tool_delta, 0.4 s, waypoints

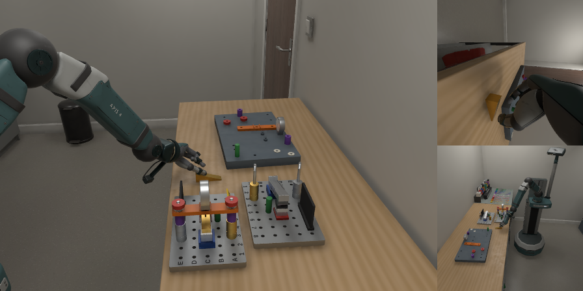R -61 550 905, 73 67 11, -12 -4 99, 16, tips 15 25 124, 15 69 125, 7 43 74. Base. Camera 596, -1 46 89, 100 2 0

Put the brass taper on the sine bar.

R519499520500500500500t500500500i500499500m500500500
